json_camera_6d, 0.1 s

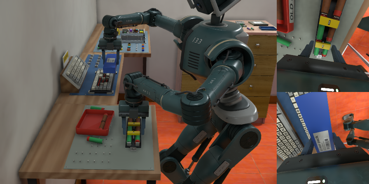R -141 -155 1764, -1 91 41, 100 1 0, 58. L -18 150 1314, -1 92 40, 100 2 0, 59. Base. Camera 711, 1 -91 -41
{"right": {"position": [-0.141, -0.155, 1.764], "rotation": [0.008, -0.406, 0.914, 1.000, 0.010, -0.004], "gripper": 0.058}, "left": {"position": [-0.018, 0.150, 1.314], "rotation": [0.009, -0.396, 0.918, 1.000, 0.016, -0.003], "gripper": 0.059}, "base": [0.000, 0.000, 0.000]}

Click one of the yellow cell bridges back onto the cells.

{"right": {"position": [-0.141, -0.155, 1.764], "rotation": [0.008, -0.406, 0.914, 1.000, 0.010, -0.004], "gripper": 0.049}, "left": {"position": [-0.018, 0.137, 1.311], "rotation": [0.009, -0.397, 0.918, 1.000, 0.017, -0.003], "gripper": 0.059}, "base": [0.000, 0.000, 0.000]}
